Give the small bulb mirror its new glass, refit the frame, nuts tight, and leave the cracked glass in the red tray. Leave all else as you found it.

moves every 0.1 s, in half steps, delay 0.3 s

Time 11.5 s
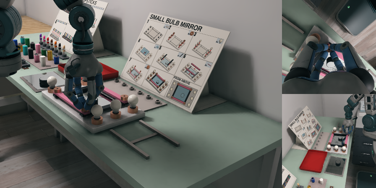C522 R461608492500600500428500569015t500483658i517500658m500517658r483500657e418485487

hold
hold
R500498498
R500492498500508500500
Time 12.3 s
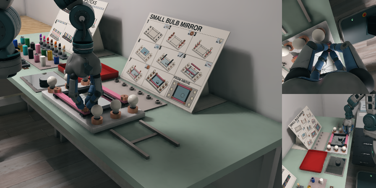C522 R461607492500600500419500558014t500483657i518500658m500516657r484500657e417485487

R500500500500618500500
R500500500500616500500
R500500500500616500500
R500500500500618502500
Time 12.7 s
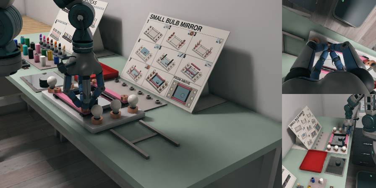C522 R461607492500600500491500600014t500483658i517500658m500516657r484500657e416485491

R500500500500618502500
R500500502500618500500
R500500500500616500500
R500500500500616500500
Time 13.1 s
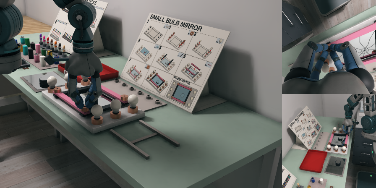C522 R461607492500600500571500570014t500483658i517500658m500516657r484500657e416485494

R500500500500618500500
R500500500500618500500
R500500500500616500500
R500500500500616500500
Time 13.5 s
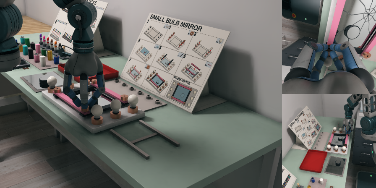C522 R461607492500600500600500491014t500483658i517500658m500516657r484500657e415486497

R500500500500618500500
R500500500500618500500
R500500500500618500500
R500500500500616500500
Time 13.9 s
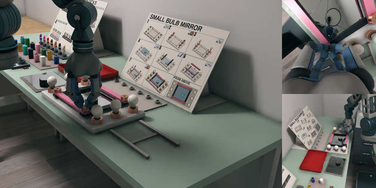C522 R461607492500600501557500418014t500483658i517500658m500516657r484500657e415486500

R500500500500616500500
R500500500500618500500
R500500500500618500500
R500500500500618500500
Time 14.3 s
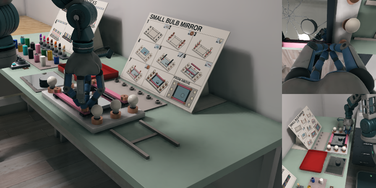C522 R461607492500600501474501404014t500483658i517500658m500516657r484500657e414487501

R500500500498618500500
R500502500498608500500
R500508502500568500500
R500514500500518500500
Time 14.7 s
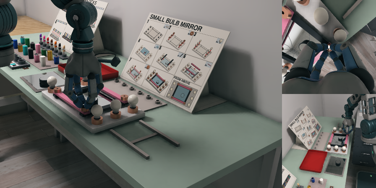C522 R461607492500600500409500459014t500483658i517500658m500516657r484500657e414488503

R500510500500456500500
R500508500500406500500m500501501
R500508500500384500500r499500501
R500508500500380500500
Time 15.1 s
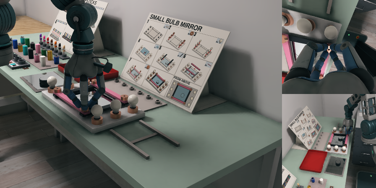C522 R461608492500600500403500475014t500483658i516500658m500516657r484500657e415488503

R500508498500380500500
R500508498500380500500
R500508500500380500500r498500501
R500508500500380500500
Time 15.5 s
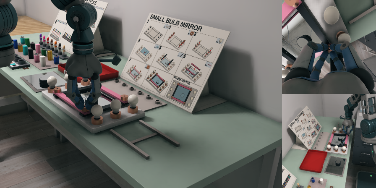C522 R461608492501600500455500411014t500483658i516500658m500516657r484500657e415488502

R500508498500380500500t500500499i501500500
R500508498500378502500i501500499
R500508498500378502500
R500508498500380500500m500502501
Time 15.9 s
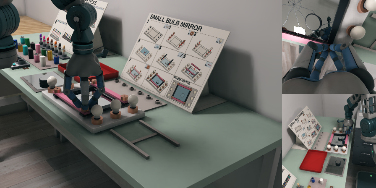C522 R461608492501600500540500408014t500483658i516500658m500516657r484500657e416487500

R500506500500380500500
R500506500500380500500m500499500r501500500
R500506498500380500500
R500506498500380500500i499500500e507500493
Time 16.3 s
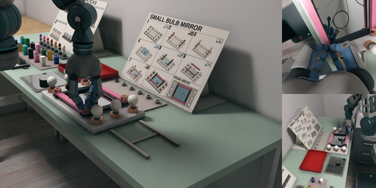C522 R461608492500600500596500473014t500483657i517500657m500516657r484500657e417486498

R500506500500380502500i499500500
R500506500500380502500
R500508498500380500500
R498506500500380500500
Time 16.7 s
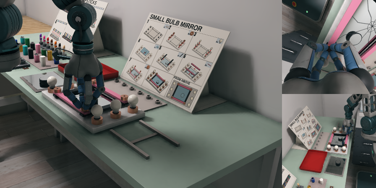C522 R461608492500600500583500556014t500483657i517500657m500516657r485500657e417486496

R498506500500380500500
R500508498500380500500
R498506498498380500500
R498506498498380500500
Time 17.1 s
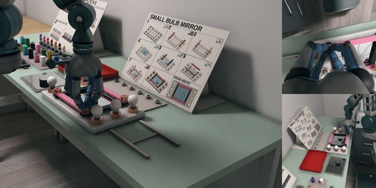C522 R461608492500600500510500599014t500483657i517500657m500516657r485500657e417485492

R500508498500380502500
R500508498500388502500
R500506498500428500500
hold
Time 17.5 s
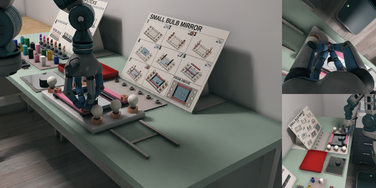C522 R461608493500600500430500571014t500483657i517500657m500516657r485500657e418485488

hold
hold
R500500498
R500492498498506500500t500499500i501500500m500501500r498500500
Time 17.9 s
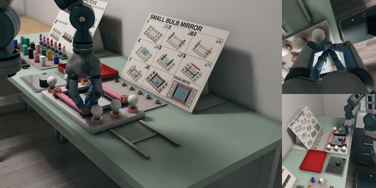C522 R461608493500600500412500547014t500483657i517500657m500516657r485500657e418485486

R500494498498546500500m500502500r497500500
R500496500500590500500t500499501
R500500500500612500500m500502500
R500500500500618500500
R500500500500618500500
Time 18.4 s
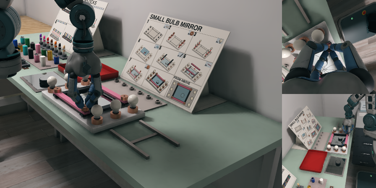C522 R461607492500600500425500566016t500482657i518500657m500517657r483500657e417485488

R500500500500618500500
R500500500500616500500
R500500500500616500500
R500500500500618500500
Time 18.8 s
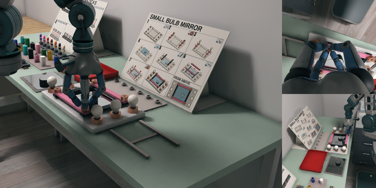C522 R461607492500600500502500600017t500482658i518500657m500518657r482500657e416485491

R500500500500618500500
R500500500500616500500
R500500500500616502500
R500500500500618502500
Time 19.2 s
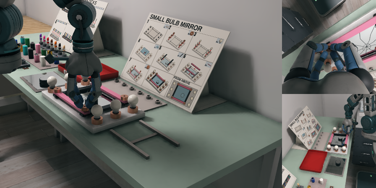C522 R461607492500600500578500562017t500482658i518500657m500518657r482500657e416485495

R500500500500618500500
R500500500500618500500
R500500500500616500500
R500500500498616500500
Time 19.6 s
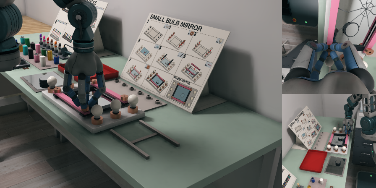C522 R461607492499600500598501480017t500482658i518500657m500518657r482500657e415486498

R500500500498618500500
R500500500500618500500
R500500500500616498500
R500500500500616498500
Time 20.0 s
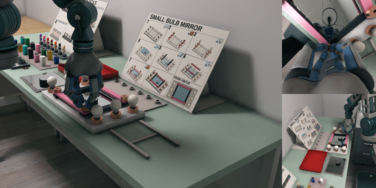C522 R461607492500600500548500412017t500482658i518500657m500518657r482500657e415487500

R498500500500618500500
R500500500500618500500
R500500500500618500500
R500500500500618500500
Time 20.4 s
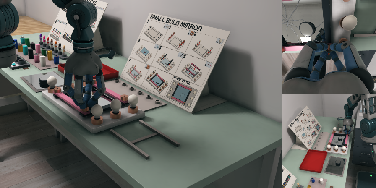C522 R461607492500600500463500407017t500482658i518500657m500518657r482500657e414487502

R500502500500608500500
R500510500500568500500
R500516500500518500500
R500512500500456500500
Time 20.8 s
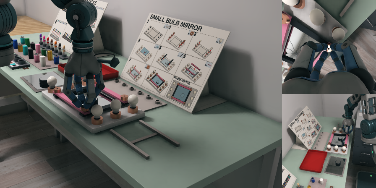C522 R461607492500600500405500469017t500482658i518500657m500518657r482500657e414488503

R500508500500406500500i500500501
R500508500498384500500t500499500r500500501
R498508500498380500500
R498508500500380500500
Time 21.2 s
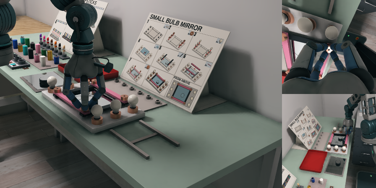C522 R461608492501600500406501466017t500482658i518500657m500519657r482500657e415488502

R500508500500380502500r499500501
R500508500500380502500
R498508500500380500500m500500501
R498508498500380500500
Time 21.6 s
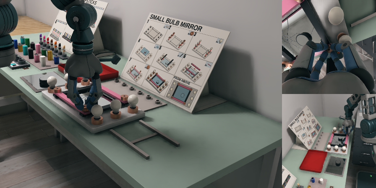C522 R461608492501600500465500406018t500482657i518500658m500519657r482500657e416487501

R500508498500380500500r499500501
R500508498500380502500e507502495
R500508498500380502500e507502495
R498508500500380500500i500500499e509500491
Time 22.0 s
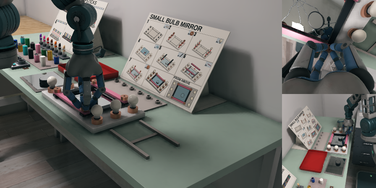C522 R461608492500600500550500413018t500481657i519500658m500518658r482500657e416487499

R500508498500380500500r499500501
R500508498500380500500
R500508500500380500500t500501500
R500508500500378500500i499500500
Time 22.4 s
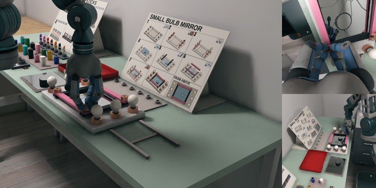C522 R461608492500600500598500483018t500481657i519500658m500518658r482500657e417486498

R498506498498378500500
R498506498498380502500i498500500
R500508498500380502500m500500499
R500506498500380502500
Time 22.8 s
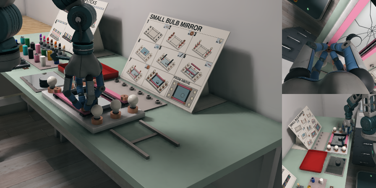C522 R461608492500600500576500565019t500481658i520500657m500518658r481500658e417486495

R500506498500380500500
R500506500500380500500t500502500m500499500r501500500
R500506498500380500500t500502499i497500499
R500506498500380500500m500498500r501500499
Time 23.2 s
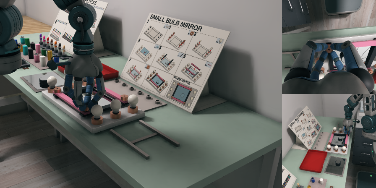C522 R461608492500600500499500600019t500481658i519500658m500519657r481500658e418485491

R500506500500388500500
R500506498500428500500
Ri497500499r502500499
Rm500497499
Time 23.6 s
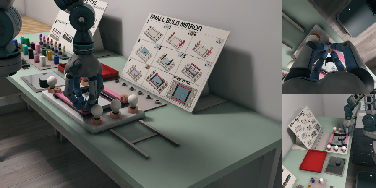C522 R461608492500600500423500564019t500482657i519500658m500520658r480500658e418485487

R500506500500498500500i497500499
R500504500r503500499
R500496498m500496499
R500490498500506500500i496500499
R500490500500548500500t500501500r503500499
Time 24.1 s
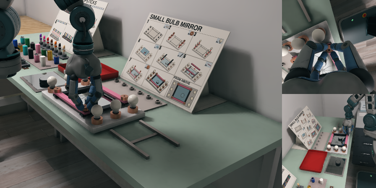C522 R461608492500600500411500546019t500482657i519500658m500520658r480500658e418485486

R500496500500592500500t500499501i500500501m500499500r501500500
R500500502500612500500i502500500m500501500r499500500
R500500500500616500500t500499500i503500500m500502500
R500498500500618500500i502500500e498502527
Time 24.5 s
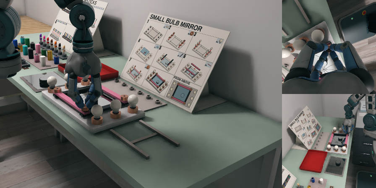C522 R461606492500600500425500566014t500483657i516500657m500516657r483500657e416485488

R500500500500618500500
R500500500500618500500
R500500500500616500500
R500500500500616500500
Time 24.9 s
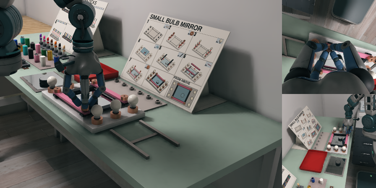C522 R461606492500600500502500600017t500482657i518500657m500518657r482500657e416485492

R500500500500618502500
R500500500500618502500
R500500500500616500500
R500500500498616500500
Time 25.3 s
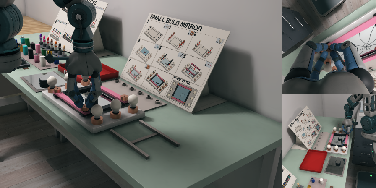C522 R461606492500600500578500563017t500481657i518500657m500518657r482500657e415485496

R500500500500618500500
R500500500500618500500
R500500500500618500500
R500500500500616500500
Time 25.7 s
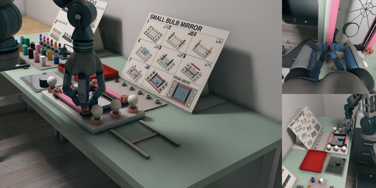C522 R461606492500600500598500480017t500481657i518500657m500518657r482500657e415486498

R500500500500616500500
R500500500500618500500
R500500500500618500500
R498500500500618500500
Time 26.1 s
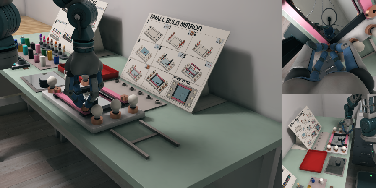C522 R461606492500600501548501412018t500481657i518500657m500518657r482500657e415487500

R500500500498616500500
R500500500498616500500
R500500500500618500500
R500500500500618498500
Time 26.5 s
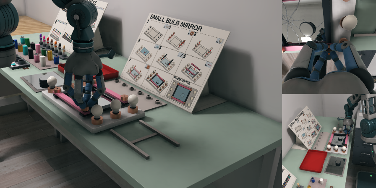C522 R461606492500600501463501407018t500481657i518500657m500518657r482500657e414487502

R500502500500610500500
R500510500500568500500
R500516500500516500500
R500512500500456500500
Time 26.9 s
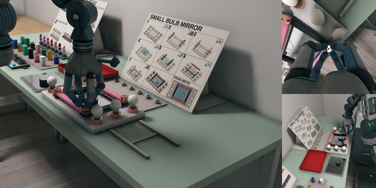C522 R461607492500600500405500468018t500481657i518500657m500518657r482500657e414488503

R500508500500408500500m500500501r500500501
R500508500500384500500
R500506500500380500500m500501501
R500508500500380500500
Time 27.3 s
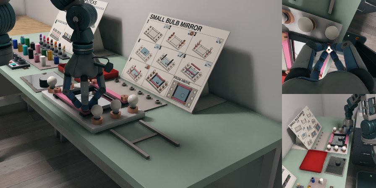C522 R461608492500600500406501466017t500482657i518500657m500518657r482500657e415488503

R500508500500380500500r499500501
R500508500500380500500
R500508500500380500500
R500508498500380500500
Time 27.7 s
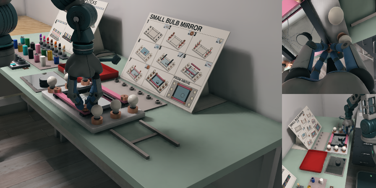C522 R461608492500600500465500406018t500481657i519500657m500518657r482500657e416487501

R500508498500380500500
R500508498500380500500t500501501
R500508498500380500500
R500508500500380500500i499500501
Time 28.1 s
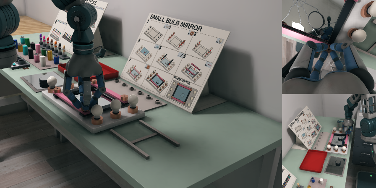C522 R461608492500600500550500413018t500481657i519500657m500518657r482500657e416487500

R500508498500380502500
R500508498500380502500
R500508498500380500500i499500500
R500508498500380500500t500501499e507500493
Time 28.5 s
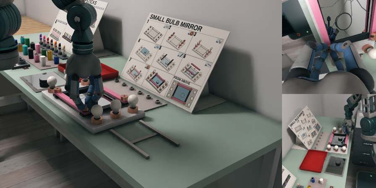C522 R461608492500600500598500483018t500481658i519500658m500519658r481500658e417486497

R500508498500380500500i498500499
R500508500500380500500
R500508498500380500500m500499501
R500508498500380500500i498500499
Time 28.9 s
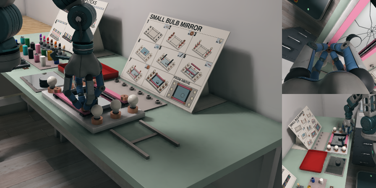C522 R461608492500600500576500565018t500482658i519500658m500519658r481500658e417486495

R500506500498380500500m500499500
R500508500498380500500
R500508498500380500500i498500499r501500500
R500508498500380500500
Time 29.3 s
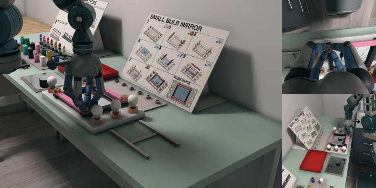C522 R461608492500600500499500600018t500482658i519500658m500519658r481500658e417485492

R500508498500388500500
R500506500500428502500t500501499m500498499
R500508500500472502500r501500499
hold
